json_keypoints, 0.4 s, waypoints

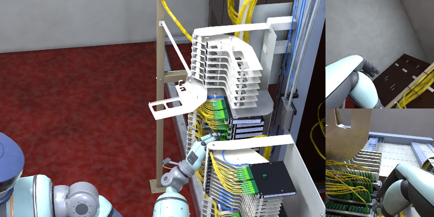R 334 -704 993, 47 -88 3, -18 -6 98, 4, tips 15 33 124, 16 60 125, 7 44 72, -10 40 65. L 513 113 1167, 21 -98 5, -96 -22 -20, 96, tips 15 12 123, 21 -106 124, 4 -106 125, -13 -107 122. Camera -992 -296 2306, 75 -12 -65, -15 -99 1
{"right": {"points": [278.5, -597.4, 989.9, 336.5, -702.9, 981.4, 332.2, -704.4, 1005.1], "thumb": [14.7, 32.9, 124.4], "index": [15.6, 60.5, 125.3], "middle": [6.7, 43.7, 71.9], "ring": [-10.0, 40.5, 64.8]}, "left": {"points": [487.8, 230.3, 1161.1, 457.8, 100.6, 1155.3, 568.6, 125.8, 1178.3], "thumb": [15.0, 12.0, 123.1], "index": [21.1, -105.6, 124.2], "middle": [4.0, -106.2, 125.3], "ring": [-12.6, -106.9, 121.5]}}

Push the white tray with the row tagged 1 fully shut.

{"right": {"points": [278.7, -597.2, 993.6, 336.3, -702.8, 986.8, 332.6, -704.1, 1007.1], "thumb": [14.7, 37.0, 124.3], "index": [15.5, 57.8, 125.3], "middle": [5.7, 43.8, 73.6], "ring": [-10.1, 40.5, 65.2]}, "left": {"points": [487.9, 230.2, 1161.3, 457.9, 100.5, 1155.5, 568.8, 125.6, 1178.5]}}
